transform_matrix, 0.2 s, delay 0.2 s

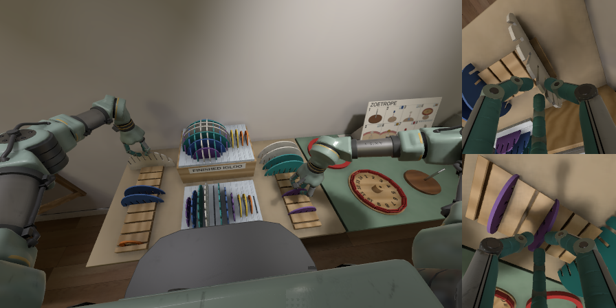R 389 -341 91, 0 0 -100, 100 0 0, 19, tips 0 -17 146, 15 9 146, -15 9 146. L 635 349 135, 0 0 -100, 100 0 0, 19, tips 0 17 147, 15 -9 146, -15 -8 147. Base. Camera 104 -10 681, 65 -7 -76, -11 -99 0
right matrix: 0.003 1.000 -0.003 0.389 1.000 -0.003 0.002 -0.341 0.002 -0.003 -1.000 0.091; gripper: 0.019; thumb: 0.000 -0.017 0.146; index: 0.015 0.009 0.146; middle: -0.015 0.009 0.146
left matrix: -0.002 1.000 -0.003 0.635 1.000 0.002 0.001 0.349 0.001 -0.003 -1.000 0.135; gripper: 0.019; thumb: 0.000 0.017 0.147; index: 0.015 -0.009 0.146; middle: -0.015 -0.008 0.147
base: 0.000 0.000 0.000

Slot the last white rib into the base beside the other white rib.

left matrix: -0.002 1.000 -0.002 0.635 1.000 0.002 0.001 0.349 0.001 -0.002 -1.000 0.122; middle: -0.015 -0.009 0.147
